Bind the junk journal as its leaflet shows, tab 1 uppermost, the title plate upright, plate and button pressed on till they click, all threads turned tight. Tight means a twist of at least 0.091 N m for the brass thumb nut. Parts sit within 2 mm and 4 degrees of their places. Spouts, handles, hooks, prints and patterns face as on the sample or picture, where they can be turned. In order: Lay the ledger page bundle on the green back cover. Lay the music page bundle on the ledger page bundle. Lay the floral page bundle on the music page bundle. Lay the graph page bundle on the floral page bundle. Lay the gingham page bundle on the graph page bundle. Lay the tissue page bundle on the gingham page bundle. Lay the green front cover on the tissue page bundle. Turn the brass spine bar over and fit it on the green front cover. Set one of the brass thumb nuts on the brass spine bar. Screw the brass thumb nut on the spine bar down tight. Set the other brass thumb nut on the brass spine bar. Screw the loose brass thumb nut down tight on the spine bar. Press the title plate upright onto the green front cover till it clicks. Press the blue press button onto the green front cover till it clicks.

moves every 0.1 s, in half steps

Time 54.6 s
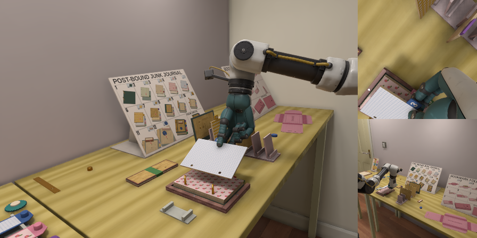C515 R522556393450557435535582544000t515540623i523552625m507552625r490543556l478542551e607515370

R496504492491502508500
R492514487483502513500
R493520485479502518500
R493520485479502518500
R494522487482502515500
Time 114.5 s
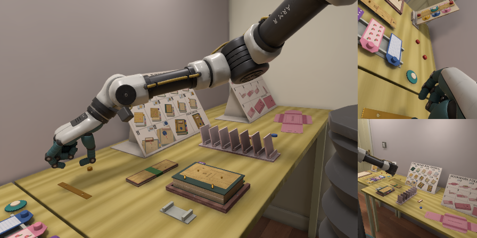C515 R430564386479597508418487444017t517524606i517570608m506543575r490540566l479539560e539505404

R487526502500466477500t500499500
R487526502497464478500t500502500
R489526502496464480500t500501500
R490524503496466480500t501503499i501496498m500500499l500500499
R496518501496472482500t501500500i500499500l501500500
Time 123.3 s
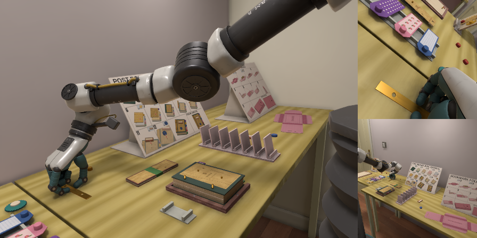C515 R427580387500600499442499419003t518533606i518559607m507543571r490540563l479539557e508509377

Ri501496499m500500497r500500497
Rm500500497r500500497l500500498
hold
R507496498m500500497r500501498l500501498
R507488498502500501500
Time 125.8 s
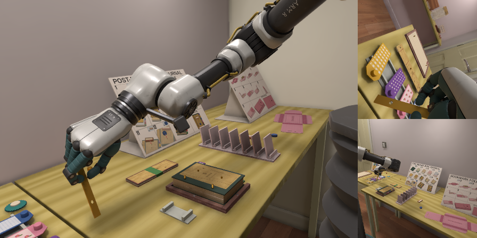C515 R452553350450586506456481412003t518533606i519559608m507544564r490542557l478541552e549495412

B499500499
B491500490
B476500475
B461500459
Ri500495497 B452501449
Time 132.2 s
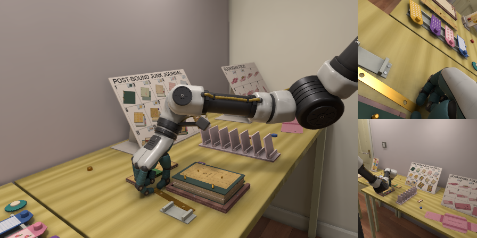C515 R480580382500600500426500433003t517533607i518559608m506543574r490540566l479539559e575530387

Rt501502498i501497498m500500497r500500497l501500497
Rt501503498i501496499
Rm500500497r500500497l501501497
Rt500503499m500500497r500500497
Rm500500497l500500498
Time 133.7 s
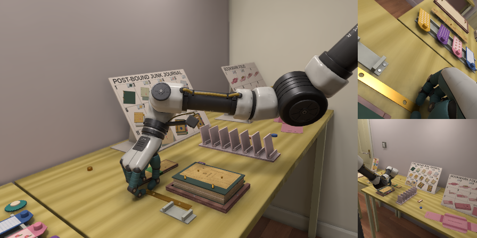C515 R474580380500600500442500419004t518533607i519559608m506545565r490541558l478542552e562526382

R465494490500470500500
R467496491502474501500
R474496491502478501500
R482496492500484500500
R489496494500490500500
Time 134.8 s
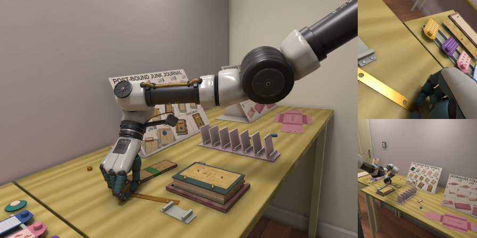C515 R465580378500600500462500407004t518533607i519559608m506545565r490541558l478542552e542512374

R507494498
R509494499
hold
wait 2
Rt500502499i500498499r500501499
Rt500501500i500499500r500501500
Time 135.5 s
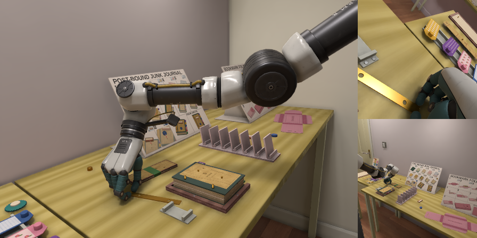C515 R466580378500600500462500407004t518533607i519559608m506545565r490542558l478542552e544513374

Rt500499500i500501500r500499500
Rt500496501i500504500r500499500
Rt500494502i499507500r500499501
Rt500496500i499506500m500499504r500499504l501498503
Rm500500506l500499503
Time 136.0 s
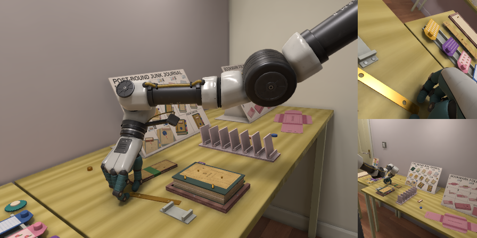C515 R466580378500600500462500407011t518528608i518565608m506545566r490540559l478541553e544513374

Rm500500506r500499503l501498503
R503496497m500499505r500500502l500499505
R506494496r500500502
R510492495r500500502
R522492493500498500500m500500501r500500502
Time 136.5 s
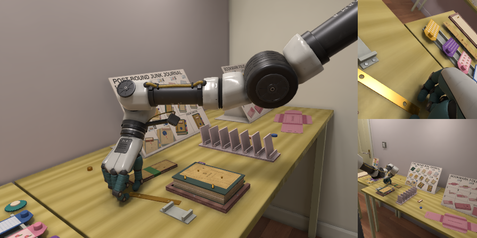C515 R466580378500600500462500407012t518528607i518566608m506543573r490540564l478539559e545515374

R534494488r500500502
R543496485500498500500
R546496484r500500501
R549494481500498500500
R544496481
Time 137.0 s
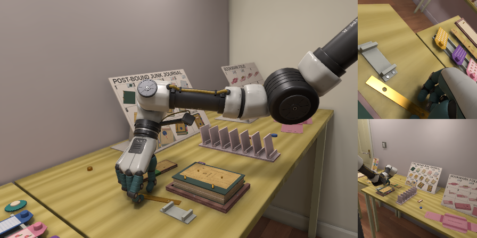C515 R476579375500600500464500407012t518528607i518566608m506543574r490540566l478539559e558525379

R530502487
R515508494
hold
hold
Rt500502499i500499500
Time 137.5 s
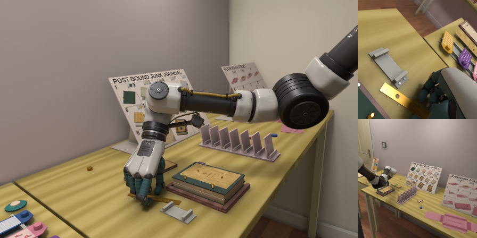C515 R480580373500600500464500407012t518528607i518566607m506543574r490540566l478539559e563527380

Rt500505499i500495500
Rt500505500
Ri500496500
Ri501496500
Rt500501500i501496501
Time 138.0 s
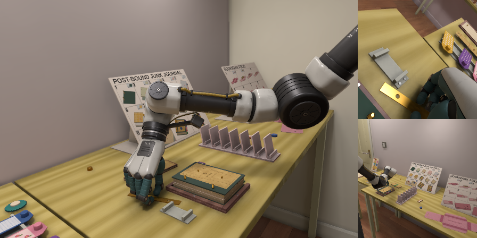C515 R480580373500600500464500407003t518533606i518560607m506543574r490540566l478539559e563527380

Rt500502500i501496501
Rt500503500i500496501
Rt500501499i500499499
Rt500503497i500497497m500500497r500501498l501500498
Rr500500497
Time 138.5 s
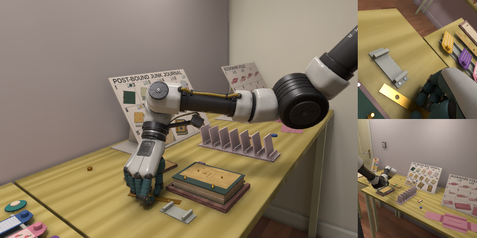C515 R480580373500600500464500407003t518533606i519559608m506543573r490540565l479539559e562527380

R503500499t500504498i500496498m500500497l501501497
Rm500500497r500500497
Ri501495499m500500497r500500497l500500498
Rm500500497r500500497l500500498
hold
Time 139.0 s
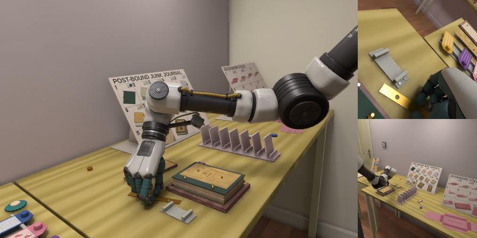C515 R480580373500600500464500407003t518533606i519559608m506543568r491540560l479540554e563527380

R503498499m500500497r499501498l500501498
R503492499
R503486499
R503478499m500501499r500501499l500501499
R503476499
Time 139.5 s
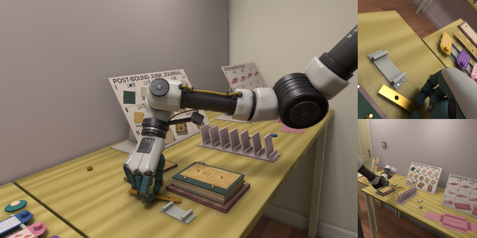C515 R480578373500600500464500407003t517533607i519559608m506544565r490541558l478541553e563527380

hold
hold
hold
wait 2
R501496498
hold
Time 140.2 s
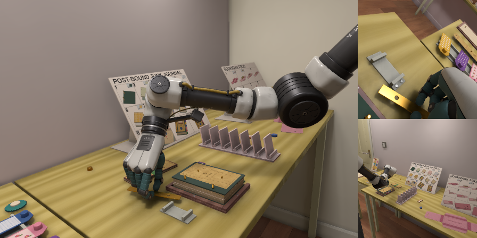C515 R480577373500600500464500407003t517533607i519559608m506544564r490541558l478542552e563527381

hold
R501494496
R503480497498504499500
R509464499499510497500
R523444500499514497500
R539434497498516495500
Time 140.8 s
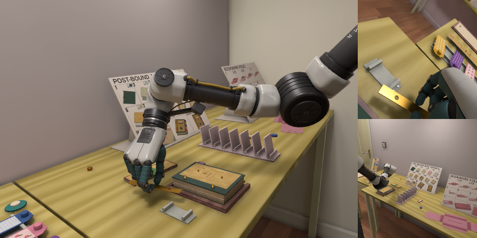C515 R481571373502600499459500409003t517533607i519559608m506544564r490541558l478542552e566527384

R559440495498518495500
R574458494498518495500
R585480493498518495500
R584500491496518492500
R562510492496518492500
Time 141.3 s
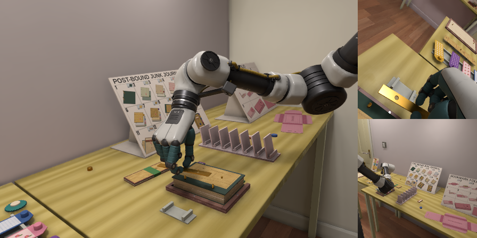C515 R499563372506600497445501417003t517533607i519559608m506544564r490541558l478542552e586524400

R534512493498516493500
R514510496499510496500
R505508498499506497500
hold
hold
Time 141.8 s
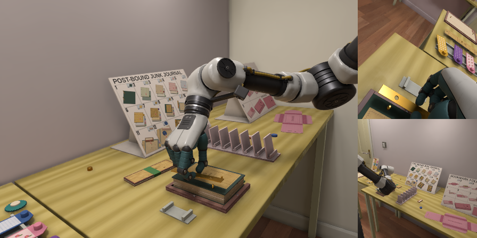C515 R504566371509599495438502422003t517533607i519559608m506544564r490541558l478542552e592524403

hold
R504502501500498500500
R505508504
R506512506499498502500
R506510506
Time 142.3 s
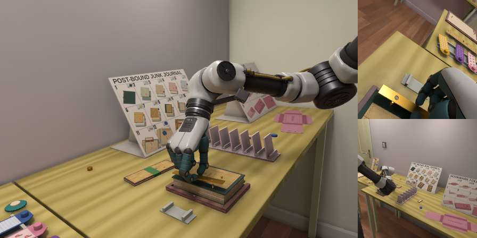C515 R505568372508599494439501421003t517533607i519559608m506544564r490541558l478542552e593523404

R505510504
R503510499
R501508496
R501506498
R501508498
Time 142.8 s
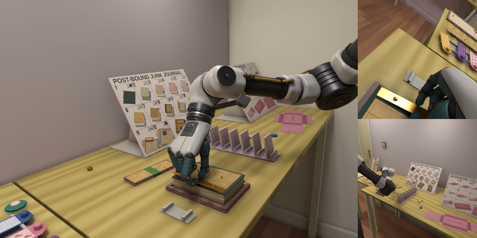C515 R505570373508600494439501421003t517533606i519559608m506544564r490541558l478542552e594524403

R501510498
R501510498
R501514498
Rt501503499r500501499
hold
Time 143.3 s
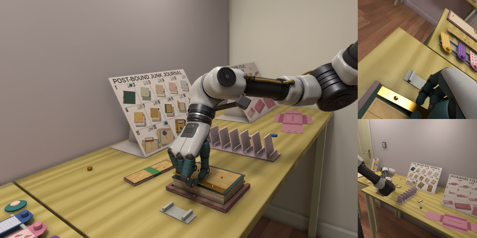C515 R505571373507600495439500421003t518533606i519559607m506544564r490542557l478542552e593525402

R501512498499500497500
hold
hold
R503502499
R503492499
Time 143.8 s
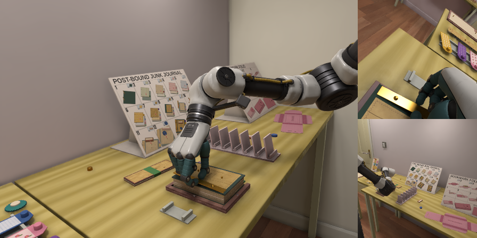C515 R506571373508599494439500421003t518533606i519559607m506544564r490542557l478542552e593524403

R503490499
hold
R500496500
R498500499
R497502497
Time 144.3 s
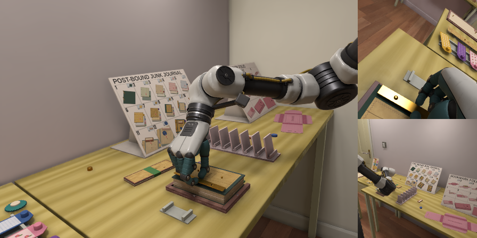C515 R505570373509599494439500421003t518533607i519558608m506544564r490542557l478542552e593524403

R500502494
R502502494
R505502498
R503504499
R500504500
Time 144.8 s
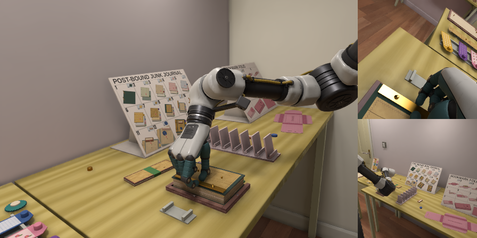C515 R506572373509599494439500421003t518533607i519558608m506544564r490542557l478542552e594524402

R500504500
R500506500
hold
hold
R501504498
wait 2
Rt500502500i500498499
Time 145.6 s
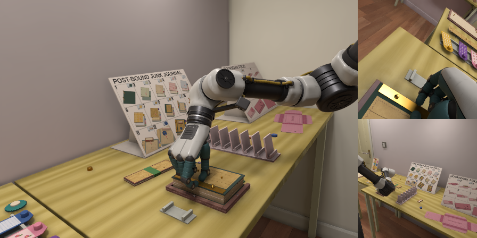C515 R506572373508599494439500421003t519533606i519558608m506544564r490542557l478542552e593525402

Rt501500500i500499500
Rt500498500i500502500
Rt500495500i500504500
Rt499492501i499509500m500500502r500500502l500500502
Rt499491502i499510501m500499506l500498504
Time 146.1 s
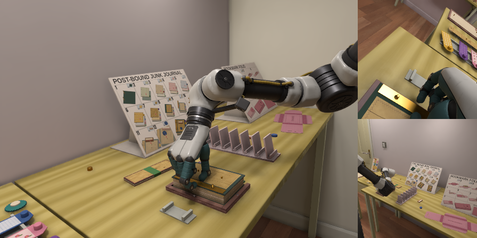C515 R505572373508599494439500421010t518530604i518565607m506544566r490542558l478541553e593525402

Rt499492502i499505500m500499507r500498506l500499503
Rt498493502m500500506r500499504l501498503
R502500501t498494502m500500504r500501504l501499503
R502498501t499495503i500499500r500500502l501499503
R501490503t499496503r500500502
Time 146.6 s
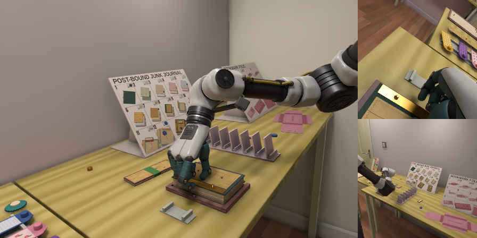C515 R505572373508599494439501421016t517524606i517568607m506543574r490541564l479539558e593525402

R501478504l500500501
R496462511501506503500t500500501r500499501l500500501
R492448525503518503500t501504499r500499501
R487442544505526504500t501505498
R480442565505528504500
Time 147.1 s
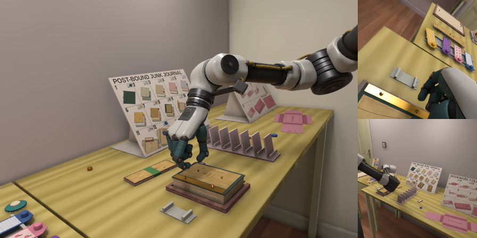C515 R503561380506600496429501429015t517525607i518567607m506543574r490540566l479539560e595515411

R475450578505528504500
R472460588505528504500t500501500
R471472590505528504500
R471480591505528504500
R473486586504526506500
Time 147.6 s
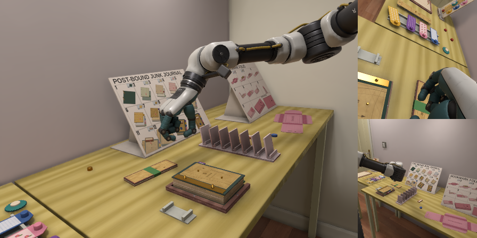C515 R496554403502600499414501449013t517527606i518567607m506543574r490540566l479539560e594496423

R477490573504524506500
R486494548503518503500
R495496521
hold
hold
R501498496
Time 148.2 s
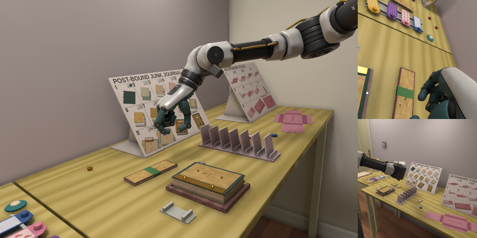C515 R493553412500600500409500457013t517527606i518567607m506543574r490540566l479539560e593493424

B501500501
B507498511
B517495528
B528492544
B535491554
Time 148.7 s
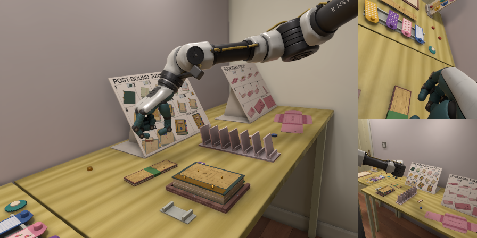C515 R475553401499600500414499449013t517527606i518567607m506543574r490540566l479539560e577494423

B538491557
B533492551
B524494538
B512497520
hold
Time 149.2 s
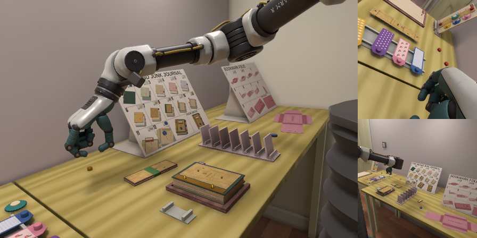C515 R447554381501600500422501437013t517527606i518567607m506543574r490540566l479539560e543492418

hold
hold
hold
hold
hold
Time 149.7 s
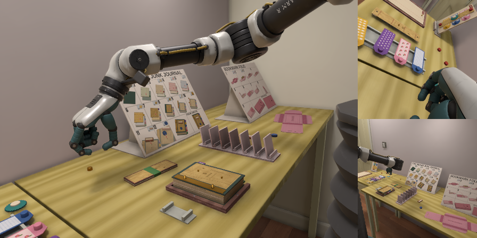C515 R448554382500600500422500437013t517527606i518567607m506543574r490540566l479539560e543493417

hold
hold
hold
hold
R489500520500506500500
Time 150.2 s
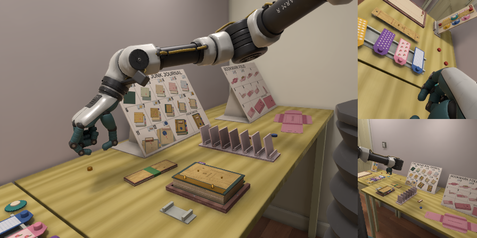C515 R448553382500600500422500438013t517527606i518567607m506543574r490540566l479539560e543493417

R476502540500514500500
R463508557500520500500
R460516567500522500500
R459524570500522500500
R460528569502522501500
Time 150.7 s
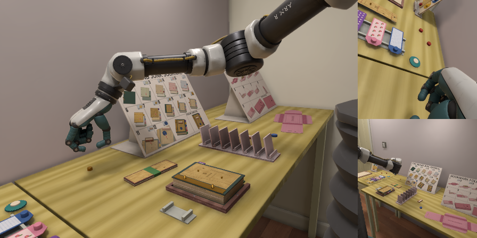C515 R439558398500600499412500452013t517527606i518567607m506543574r490540566l479539560e540501412

R462532563502524501500
R462538561502524501500
R465544560502524501500
R467546554502524501500
R477538536502522501500
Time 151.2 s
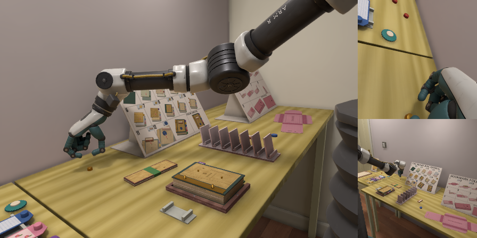C515 R429569413501600499404500471013t517527606i518567607m506543574r490540566l479539560e528509399

R489524520502520501500
R497512509502516501500
R501506504
hold
hold
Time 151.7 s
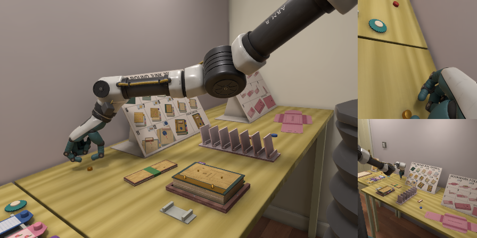C515 R428573415501600500402500480013t517527606i518567607m506543574r490540566l479539560e525511395

hold
R506508500501500503500
R510520501
R511528499
R505524498
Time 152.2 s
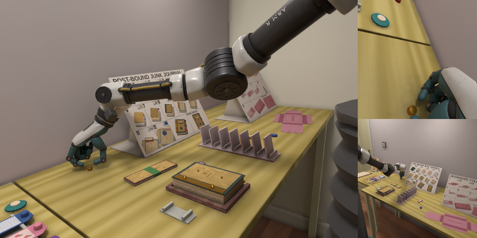C515 R429577416500600500402500480013t517527606i518567607m506543574r490540566l479539560e526512394

R503518497
R503510499
hold
R503498497
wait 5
R505496498i499500501
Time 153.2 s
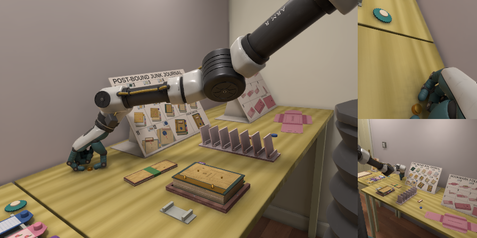C515 R428580415499600500402499480013t517527606i518567607m506543574r490540566l479539560e524513392

hold
hold
R504496499
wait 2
Rt500505500i500495500
hold
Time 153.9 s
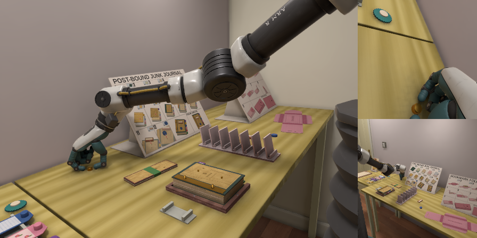C515 R429580416499600500402499480010t517529606i517565608m506543574r490540566l479539560e524513392

Ri500495500
Ri500495500
Rt500501500i500495500
Rt500502500i500495500
Rt500499499i500499499
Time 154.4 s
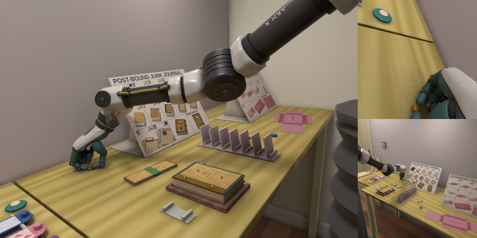C515 R429580416499600500402499480004t517532607i518559608m506543574r490540566l479539560e524513392

Rt501502498i501497498m500500499r500500499l500500499
Rt501505497i501495497m500500497r500500497l501500497
Rt501503499i501497499
Rt500502500i500497499m500500497r500500497l501501497
Rm500500497r500500497l500500497
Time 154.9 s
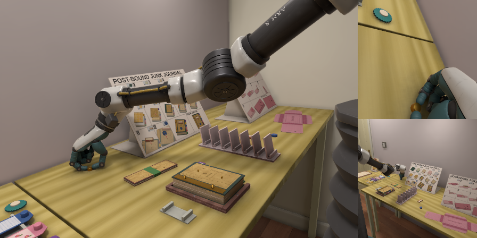C515 R429580416500600500402500480003t518533606i518559607m506543570r490540562l479539556e524513392

Rm500500497r500500497
Rm500500497l500501498
Rm500500497r500501498
R503494497
R503486497
